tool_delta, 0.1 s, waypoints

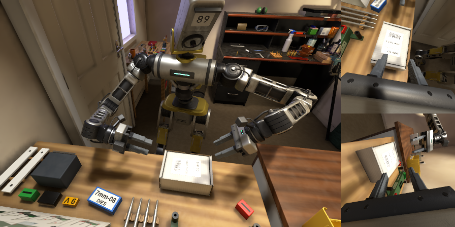R -78 478 410, 94 31 -12, 30 -95 -4, 50. L 184 466 396, -70 71 9, 13 0 99, 50. Base. Camera 641, 1 61 79, 100 -2 0

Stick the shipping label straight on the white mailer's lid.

done
